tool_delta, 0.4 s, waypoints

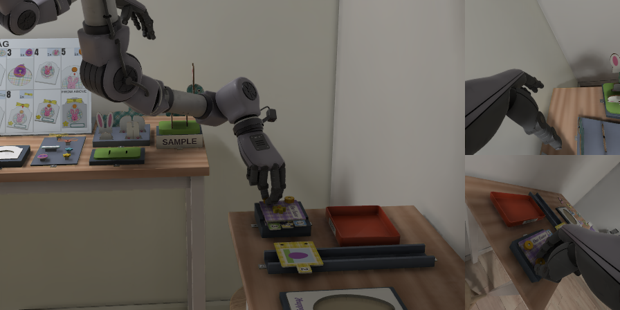R 77 559 1442, -1 100 0, 51 1 -86, 12, tips 15 35 124, 22 61 125, 5 62 125, -12 41 58, -27 38 53. L -286 327 2130, 0 100 0, -73 0 -68, 96, tips 15 12 123, 26 -105 124, 5 -106 125, -16 -106 122, -40 -102 103. Base. Camera 609, 0 31 95, 100 0 0

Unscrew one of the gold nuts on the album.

R499500500499500447488t502518493i499489496m500491496r500500499l500501498 L500500500 B500500500
